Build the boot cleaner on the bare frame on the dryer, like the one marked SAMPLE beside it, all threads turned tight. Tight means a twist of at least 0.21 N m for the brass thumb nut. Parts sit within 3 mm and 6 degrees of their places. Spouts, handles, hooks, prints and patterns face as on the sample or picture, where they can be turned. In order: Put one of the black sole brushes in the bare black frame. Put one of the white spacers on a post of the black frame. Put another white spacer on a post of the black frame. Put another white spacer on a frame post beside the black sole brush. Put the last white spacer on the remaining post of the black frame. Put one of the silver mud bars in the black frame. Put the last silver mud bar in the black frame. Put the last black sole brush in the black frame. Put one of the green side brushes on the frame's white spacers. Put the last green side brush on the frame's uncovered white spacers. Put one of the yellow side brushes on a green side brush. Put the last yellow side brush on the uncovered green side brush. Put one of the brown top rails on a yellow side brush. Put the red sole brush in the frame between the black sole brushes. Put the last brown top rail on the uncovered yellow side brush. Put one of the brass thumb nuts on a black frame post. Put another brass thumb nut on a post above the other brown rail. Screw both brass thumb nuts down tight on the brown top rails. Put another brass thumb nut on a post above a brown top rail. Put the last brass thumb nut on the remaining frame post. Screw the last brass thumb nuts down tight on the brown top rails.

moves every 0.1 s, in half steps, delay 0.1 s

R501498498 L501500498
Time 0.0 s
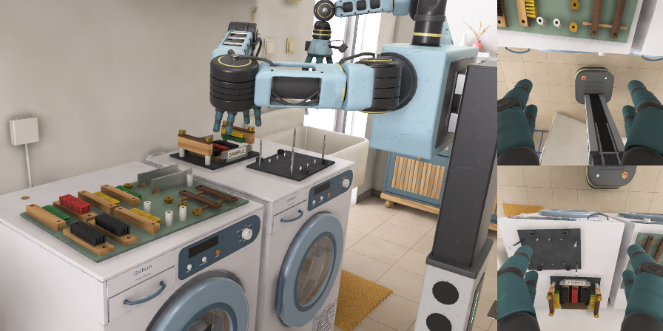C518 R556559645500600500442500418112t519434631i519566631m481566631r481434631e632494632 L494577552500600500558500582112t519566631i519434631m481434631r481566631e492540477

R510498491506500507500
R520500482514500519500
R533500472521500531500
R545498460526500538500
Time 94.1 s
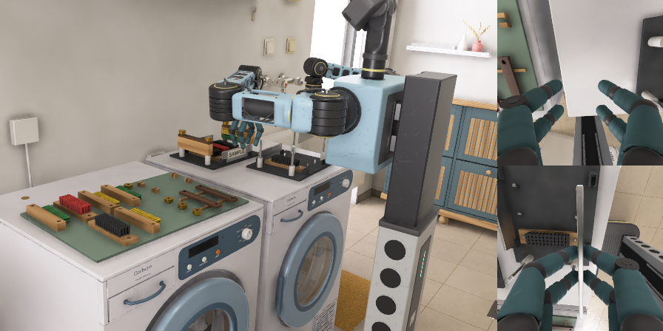C518 R566606681500600499584500445000t519493630i519508631m481508631r481493631e636564696 L507612647500600499572501570043t518529631i519471631m481470631r481530631e487565569

B500488484
hold
hold
hold
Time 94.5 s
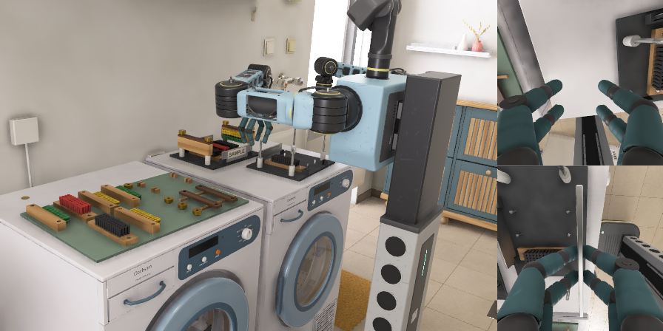C518 R567606682500600500583500444000t519493630i519508631m481508631r481493631e641564698 L508612648500600500573500569043t518529631i519471631m481470631r481530631e489566574

hold
hold
hold
hold
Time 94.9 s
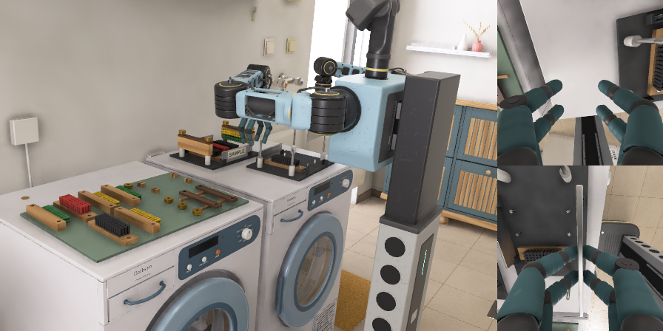C518 R568606683500600500583500444000t519493630i519508631m481508631r481493631e642564697 L509612649500600499573500569043t518529631i519471631m481470631r481530631e489565575

hold
hold
hold
hold
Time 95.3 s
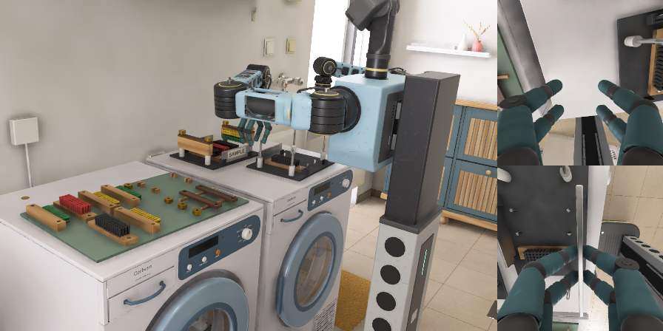C518 R568606682500600500583500444000t519493630i519508631m481508631r481493631e642564698 L508612648500600500573500569043t518529631i519471631m481470631r481530631e489566575

R505510496500502500500
R507526494502504499500
R507554494
R505576494505502496500
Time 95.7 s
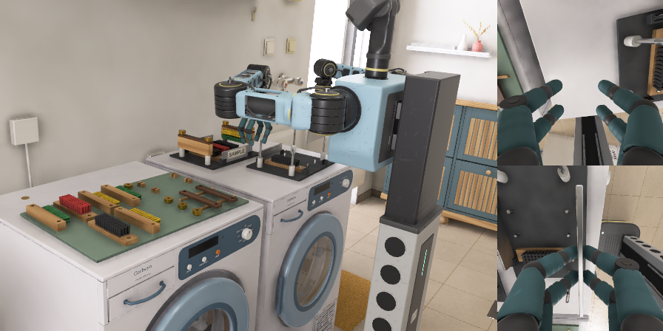C518 R569610682500600500582500443000t519493630i519508631m481508631r481493631e643565697 L508612648500600500573500569043t518529631i519471631m481470631r481530631e489566575

R503594495
R501598496505500496500
R501582496
R501560496504500499500
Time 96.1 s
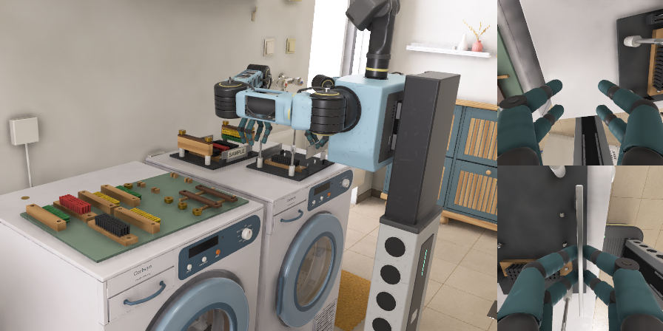C518 R569625682502600502582499443000t519492630i519508631m481508631r481493631e642568697 L508612648500600500573500569043t518529631i519471631m481470631r481530631e489566575

R501532496
R501514496
hold
hold
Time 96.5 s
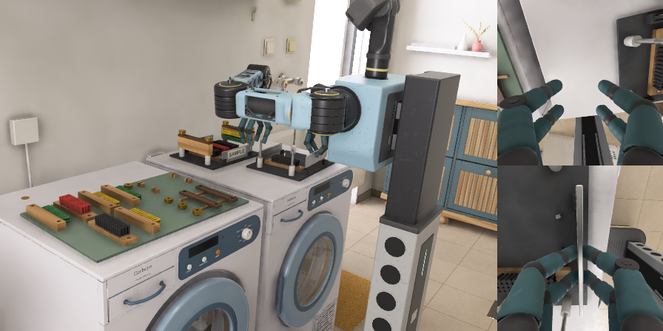C518 R569630682503600503582500442000t519493630i519508631m481508631r481493631e642569697 L508612648500600500573500569043t518529631i519471631m481470631r481530631e489565575

hold
R499498498
R499500496500498500500
R499504496
R499506496
R499506496t500521489m500464472
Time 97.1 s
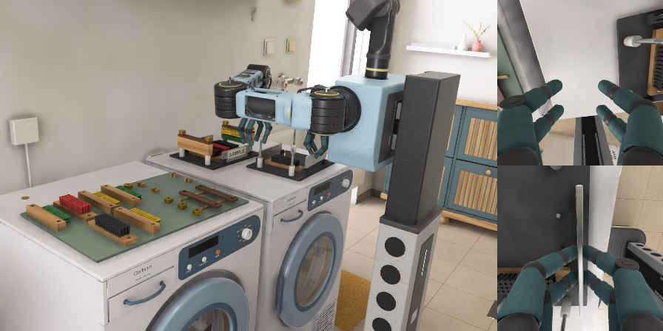C518 R568631682502600503582500443000t519493630i519508631m481508631r481493631e641570697 L508612648500600500573500569043t518529631i519471631m481470631r481530631e489566575

R499506496
hold
R498500494
R500502494499500502500
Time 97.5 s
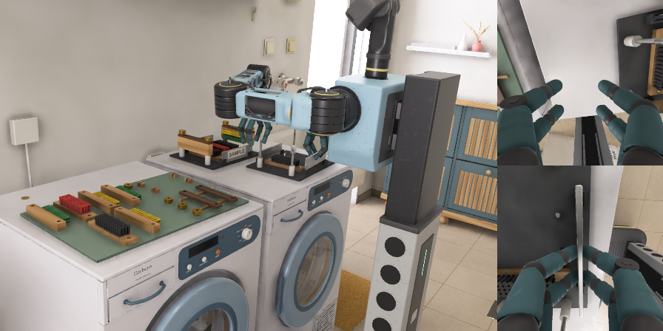C518 R568632682502600503582500443000t519492630i519508631m481508631r481493631e641570698 L508612648500600500573500569043t518529631i519471631m481470631r481530631e489566575

R501504496497500503500
R502506499495500504500
R502504499495500504500
hold
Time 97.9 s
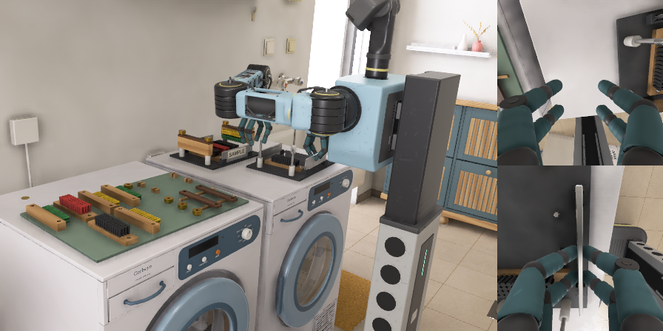C518 R568634682501600500582500443000t519492630i519508631m481508631r481493631e642570697 L508612648500600500573500569043t518529631i519471631m481470631r481530631e489566575

hold
hold
R499500498
R499504498
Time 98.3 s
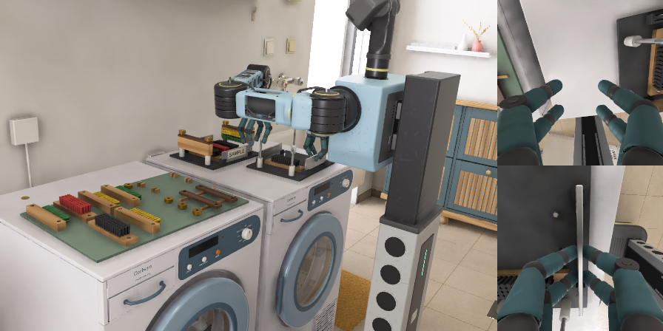C518 R568634682500600500582500443000t519492630i519508631m481508631r481493631e643570697 L508612648500600500573500569043t518529631i519471631m481470631r481530631e489566575

R501510498
R501512498
R501512498
R499510496t500516492i500471481m500471481r500528482
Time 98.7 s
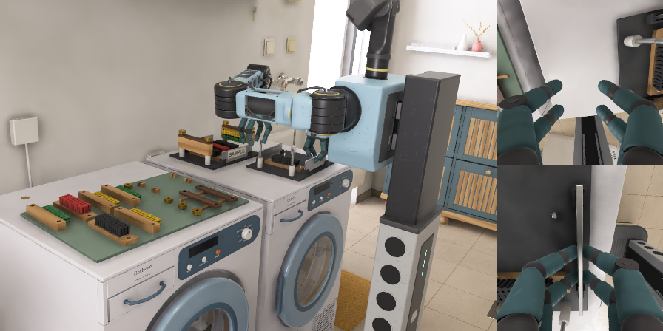C518 R569636682500600500582500443000t519492630i519508631m481508631r481493631e643571697 L508612648500600500573500569043t518529631i519471631m481470631r481530631e489566575

R499506496t500506498i500489495m500489495r500510495
Rt500499500i500501500m500501500r500499500
Rt500497500i500503500m500503500r500497500
Rt500495500i500505500m500505500r500496500
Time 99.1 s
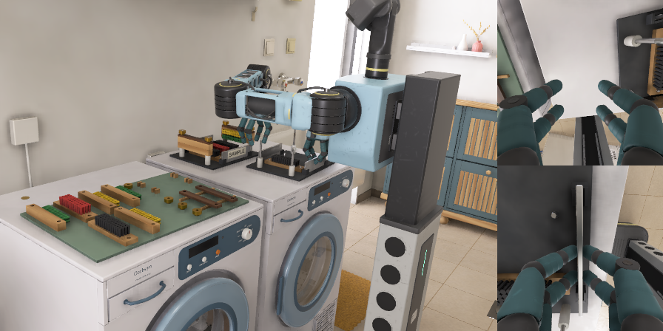C518 R568637682500600500582500443005t519490631i519511631m481511631r481490631e642571697 L508612648500600500573500569043t518529631i519471631m481470631r481530631e489565575

R501500498t500493500i500507500m500507500r500493500
hold
Rt500497500i500503500m500503500r500496500
Rr500499500
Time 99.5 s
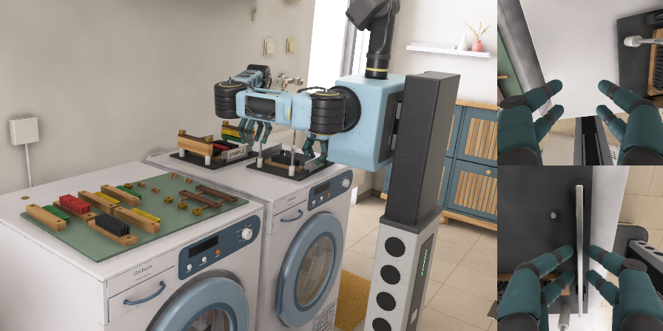C518 R569637682500600500582500443017t519484631i519516631m481516631r481484631e643571697 L508612648500600500573500569043t518529631i519471631m481470631r481530631e489566575

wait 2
R499486498
R499470498
R501442498
R501418498t500494500i500506500m500506500r500494500
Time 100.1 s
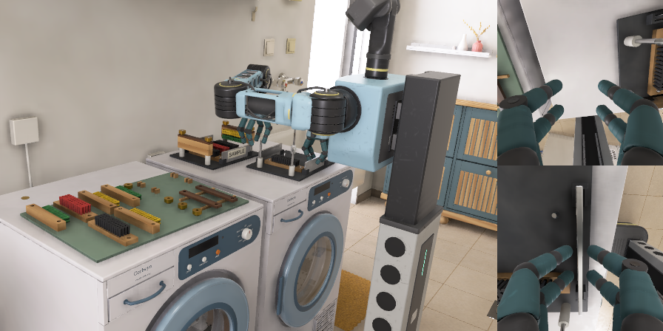C518 R568634682500600500582500443017t519484631i519516631m481516631r481484631e643570697 L508612648500600500573500569043t518529631i519471631m481470631r481530631e489566575

R498400499t500482500i500518500m500518500r500482500
R490396501500496500500t500481500i500520500m500520500r500480500
R468410511500488500500t500486500
R443430525500478500500e439488520
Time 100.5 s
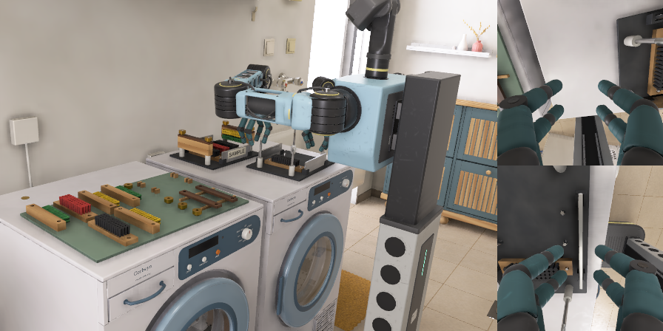C518 R567617682500600500583501445053t519465631i519534632m481534631r481466631e642567697 L508612648500600500573500569043t518529631i519471631m481470631r481530631e489566575

R415456539499466498500e411492523
R395478547500458500500
R384492552500454500500 L501500498
R378498554502454501500
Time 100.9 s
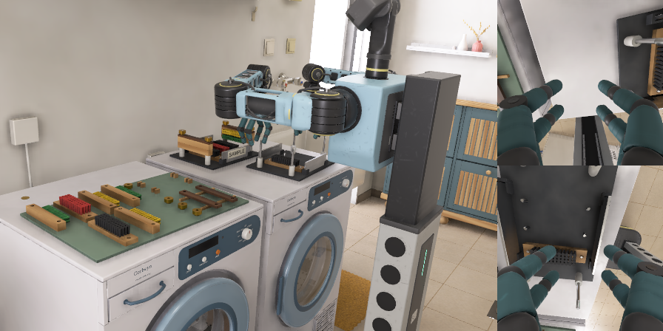C518 R554612689500600499592499460058t519463631i519537631m481537631r481463631e627566701 L508612648500600500573500569043t518529631i519471631m481470631r481530631e489566575

R378498554502454501500 L503498497
R379498556502452501500
R379500556501452502500 L501498498
R379500556503452503500
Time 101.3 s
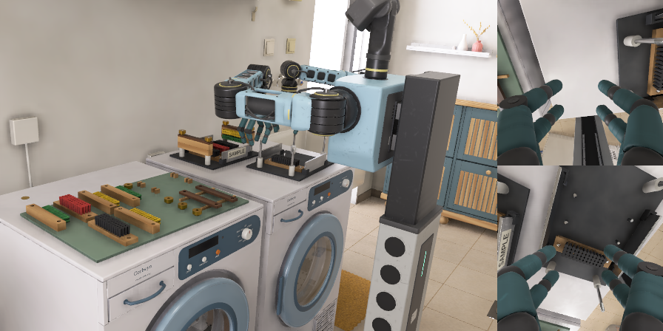C518 R535612698501600499599499485058t519463631i519537631m481537631r481463631e608567700 L509612648500600500573500569043t518529631i519471631m481470631r481530631e489566575

R380500553503454503500 L501500498
R386500552503456503500
R406500542503464503500 L503498497
R432500530503470503500
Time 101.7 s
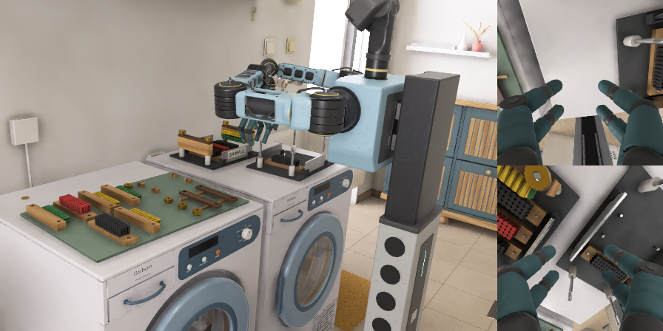C518 R516612707501600499599499511058t519463631i519537631m481537631r481463631e588565694 L509612649500600500573500569043t518529631i519471631m481470631r481530631e489566575

R461500517503466503500
R481500507502456501500
R494500502502440501500
R500500500502428501500
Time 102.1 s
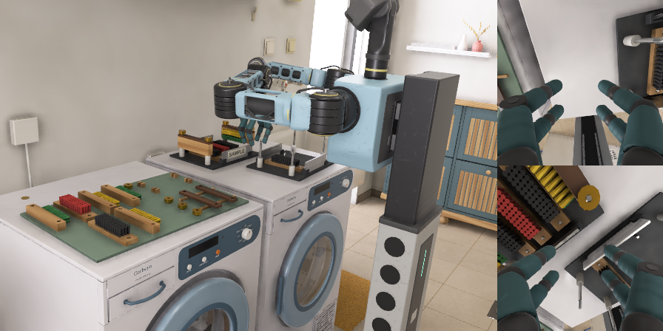C518 R508612710500600499595500531058t519463631i519537631m481537631r481463631e582564690 L509612649500600500573500569043t518529631i519471631m481470631r481530631e489566575

R501498498502428501500
R501498498501438502500
R501498498500458500500
hold
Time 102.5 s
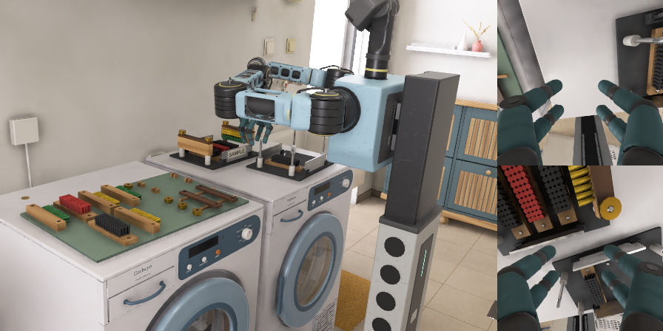C518 R508612710500600500577500564058t519463631i519537631m481537631r481463631e583564690 L509612649500600500573500569043t518529631i519471631m481470631r481530631e489566575

hold
hold
hold
hold
B500504500
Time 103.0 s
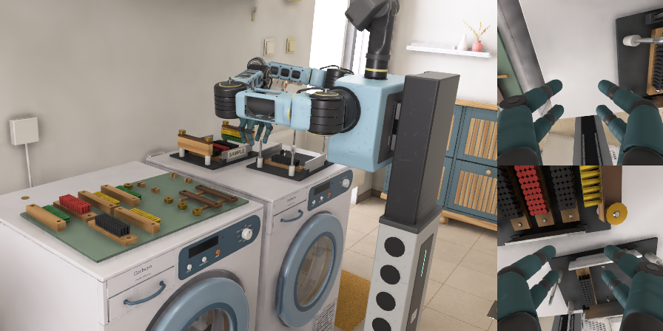C518 R508612710500600500573500569058t519463631i519537631m481537631r481463631e582564690 L509612649500600500573500569043t518529631i519471631m481470631r481530631e489566575

B500511501
L499500496 B501519502
B501527503
B501534504
